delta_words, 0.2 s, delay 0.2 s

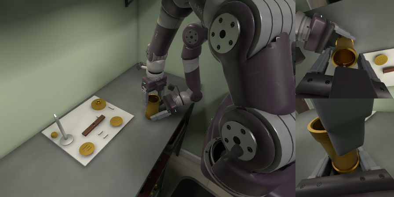R 38 555 545, -90 37 -21, -23 1 97, 66. L 41 472 545, 0 100 0, -82 0 -57, 74. Base. Camera 575, 2 65 76, 100 -4 0

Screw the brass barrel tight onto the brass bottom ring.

R right 0 tipaway 0 close 10 L away 1 ccw 49 B500500500
